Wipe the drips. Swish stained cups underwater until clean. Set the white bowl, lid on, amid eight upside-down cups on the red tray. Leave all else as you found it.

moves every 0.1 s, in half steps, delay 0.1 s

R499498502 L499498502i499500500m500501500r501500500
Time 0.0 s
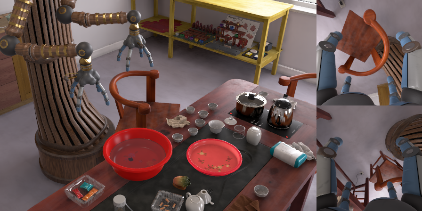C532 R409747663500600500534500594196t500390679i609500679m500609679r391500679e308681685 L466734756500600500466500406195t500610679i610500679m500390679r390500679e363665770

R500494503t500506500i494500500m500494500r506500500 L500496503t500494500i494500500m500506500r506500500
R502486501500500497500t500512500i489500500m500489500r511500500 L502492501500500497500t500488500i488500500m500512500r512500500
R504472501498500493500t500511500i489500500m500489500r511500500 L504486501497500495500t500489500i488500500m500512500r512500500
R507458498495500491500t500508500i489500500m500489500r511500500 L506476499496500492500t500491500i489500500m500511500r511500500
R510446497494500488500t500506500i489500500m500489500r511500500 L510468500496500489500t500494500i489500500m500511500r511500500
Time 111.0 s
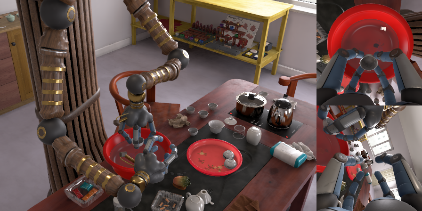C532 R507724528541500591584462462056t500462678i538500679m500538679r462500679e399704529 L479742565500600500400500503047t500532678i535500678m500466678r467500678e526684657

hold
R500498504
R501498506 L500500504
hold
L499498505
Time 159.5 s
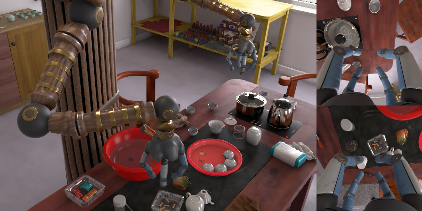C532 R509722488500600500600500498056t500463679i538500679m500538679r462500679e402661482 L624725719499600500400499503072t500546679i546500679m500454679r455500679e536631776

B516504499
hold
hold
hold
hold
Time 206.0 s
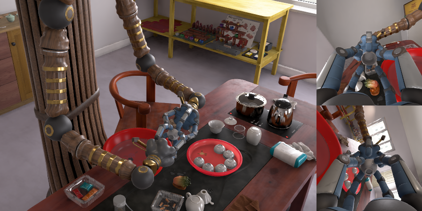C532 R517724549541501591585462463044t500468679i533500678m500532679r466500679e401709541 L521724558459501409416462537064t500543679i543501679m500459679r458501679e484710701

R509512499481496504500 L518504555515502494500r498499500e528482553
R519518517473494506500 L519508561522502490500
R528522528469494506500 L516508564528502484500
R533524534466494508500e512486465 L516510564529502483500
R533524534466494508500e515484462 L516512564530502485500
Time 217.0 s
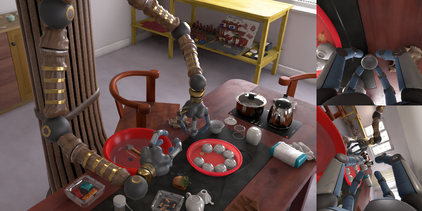C532 R512724538541500591584462462054t500463679i537500679m500536679r462500679e400707536 L549772628500600500401500512060t500541679i539500678m500462678r461500678e532673727

hold
L498500501500502500500t500495500i496500500m500504500r504500500
hold
Lt500495500i496500500r505500500
Lt500495500i496500500m500504500r504500500
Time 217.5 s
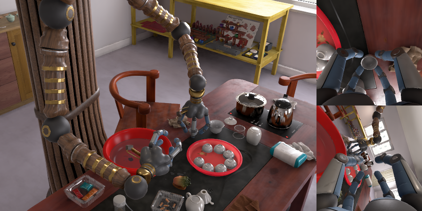C532 R512724538541500591584462462054t500463679i537500679m500536679r462500679e400707536 L549773628500600500401500513054t500537679i537500679m500463678r462500679e532673726

L499498503500498500500t500495500i496500500m500504500r504500500
Lt500495500i496500500r505500500
L498496501t500495500i496500500m500504500r505500500
L498492501t500495500i495500500m500504500r505500500
L498482501t500499500i499500500m499500500r501500500
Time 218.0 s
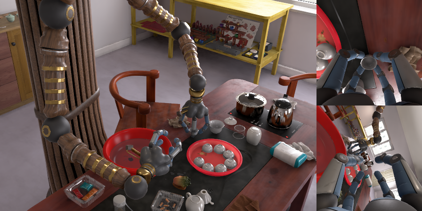C532 R512724538541500591584462462054t500463679i537500679m500536679r462500679e400707536 L549772628500600500401499512043t500530679i533500679m500467679r468500679e532673727

L497468499t500497498i495500498m500504498r505500498
L496456493496500500500t500495497i492500496m500508496r508501496
L494450485490500503500
L487452473484500509500i494500497m500507497e500494512
L483458462477498513500m500506498r507500497e492502514
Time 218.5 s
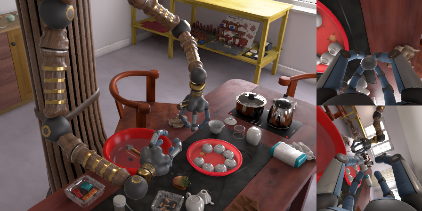C532 R512724538541500591584462462054t500463679i537500679m500536679r462500679e400707536 L548762626498600495401498512041t500529679i531500678m500468678r469500679e532671729

L481462451471498514500
L476468447468498516500
L475470445466498517500
L475470445466498517500
L477470444466498517500
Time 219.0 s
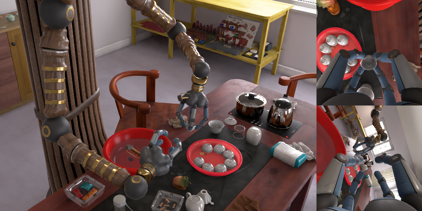C532 R512724538541500591584462462054t500463679i537500679m500536679r462500679e400707536 L542752610484593468402487512042t500529679i531500678m500468678r469500679e526675733

L477470444465500515500e469528499
L478470446465498515500e467530496
L475472445466498517500e463536491
L475472445466498517500e461538484
L475472445466498517500e460540479
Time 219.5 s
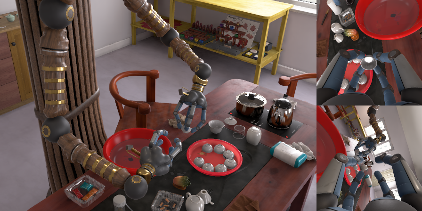C532 R512724538541500591584462462054t500463679i537500679m500536679r462500679e400707536 L535744594471575441404476517042t500529679i531500678m500468678r469500679e517684732

L476472442466498517500e457542474
L476472442465498515500e457544469
L474472443465498515500e454542464
L474472443466498517500
L475472445466498517500
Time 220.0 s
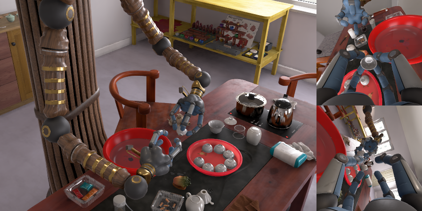C532 R512724538541500591584462462054t500463679i537500679m500536679r462500679e400707536 L528735577462548421409468524042t500529679i531500678m500468678r469500679e506695725

L475474445466498517500
L474474443466498517500
L474474443468498516500
L477476448470498515500
R499498503 L480480456473498513500
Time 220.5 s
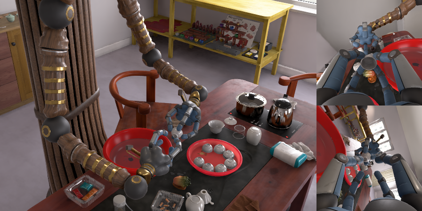C532 R512724538541500591584462462054t500463679i537500679m500536679r462500679e400707536 L522727561458515411414462534042t500529679i531500678m500468678r469500679e492706710

L485486470482498508500
L490490483489498504500
L494494494495498503500
L498498501498498501500
L500498504
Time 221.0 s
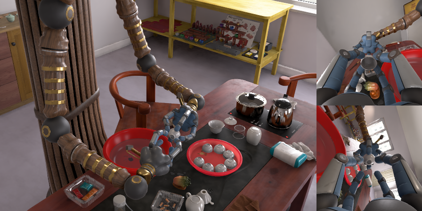C532 R512724538541499591584462462054t500463679i537500679m500536679r462500679e400707536 L519724554459500409416461538042t500529679i531500678m500468678r469500679e485710700

hold
hold
hold
R503498512t500497500i504500500m500504500r497500500
R509498523
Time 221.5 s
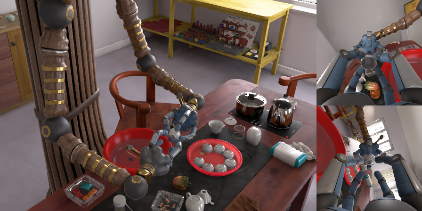C532 R512724538541500591584462462054t500463679i537500679m500537679r462500679e400707536 L519724554459501409416462538042t500529679i531500678m500468678r469500679e484710700

R516498537
R520498544498500501500
R519498545e505506516
R516498539
R509498527 Lm501507497r507500497
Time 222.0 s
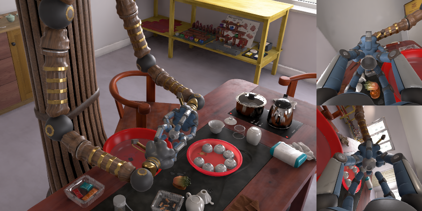C532 R517724548541500591584462462061t500460679i540500679m500540679r460500679e402709541 L519724554459501409416462538042t500529679i531500678m500468678r469500679e484710700

R506498518
R502498511
hold
hold
hold
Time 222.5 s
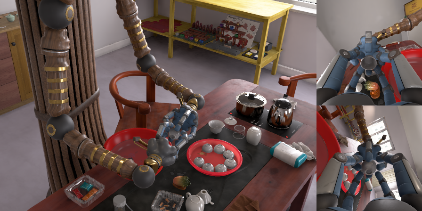C532 R518724551541500591584462462061t500460679i540500679m500540679r460500679e402710544 L519724554459501409416462538041t500529679i532500678m501468678r469499679e484710700

Rt500507500i495500500m500494500r506500500
R498500501501500502500
R499500503500500500500t500507499i495500500m500494499r507500499
R499498503t500507499i495500500m500494499r507500499
Rt500506500i495500500m500494500r506500500
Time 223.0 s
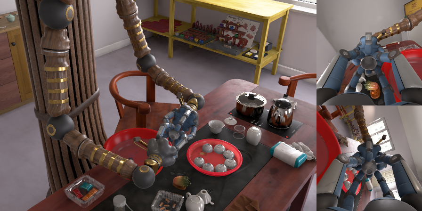C532 R518724551541500591584462462048t500467679i536500679m500534679r466500679e403710543 L519724554459501409416462538041t500529679i532500678m501468678r469499679e484710700

Rt500500499i495500500r505500500
Ri495500500m499500500r500500499
Rt500499499i494500500r499500499
Rt500506499i496500498m500494498r506500498
Rt500508498i493500496m500490496r511500496
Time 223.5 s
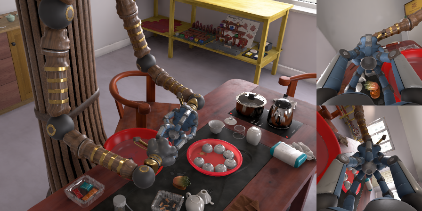C532 R518724551541500591584462462045t500468679i530500680m500532679r467500679e403710543 L519724554459501409416462538041t500529679i532500678m501468678r469499678e484710700

Lt500498499i497499499m500503499r504500499
Ri493500496 L497498502499500498500t500501500i499500500m500501500r500501500
Li501500500m500499500r499500500
L498498501499500498500t500502500i502500500m500499500r498500500
R497498499 L500498504t500502500i502500500m500498500r498500500
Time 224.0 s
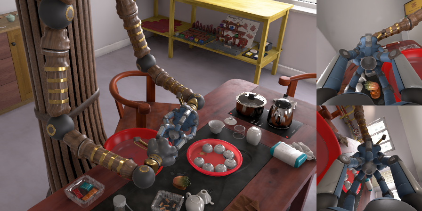C532 R518724551541500591584462462042t500469679i530500678m500531679r469500679e403710543 L519724554459501409415462538044t500530679i533500679m501467678r468499679e484710700

R494498494 L502498511501500502500t500503500i503500500m500497500r497500500e510496506
R493500488 L507498519t500510500i508500500m500491500r492500500e510496513
R490500483497498499500 L512500530503500501500t500513500i512500500m499487500r488500500
R493504483492496502500 L520502539506500499500t500511500i509500500m499490500
R502508492485494506500t500507497i494501498 L525506548511500496500m499496500r494501500
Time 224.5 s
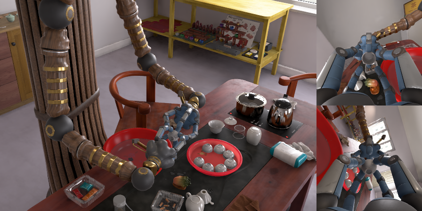C532 R517724548540502592585461463042t500469679i530500678m500531679r469500679e402709541 L522724559459502409416461537066t500542679i543500679m501456678r458499679e485709703

R513514506480492509500 L533510553520500491500
R524520521474490511500 L540514558528500489500
R531524530470488512500 L541516559530500488500e560462560
R532524532468488512500 L543518558531498487500
R532524532468488512500e530474448 L542518557533498486500
